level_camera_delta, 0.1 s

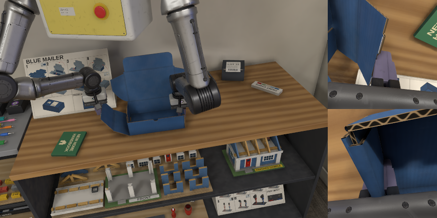R 10 797 1082, 1 100 0, -99 1 -11, 9. L -354 715 1040, -1 100 7, -99 0 -16, 0. Base. Camera 824, -5 58 82, 100 9 0

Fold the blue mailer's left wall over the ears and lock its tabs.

R499510499500500500491 L501499501500500500500
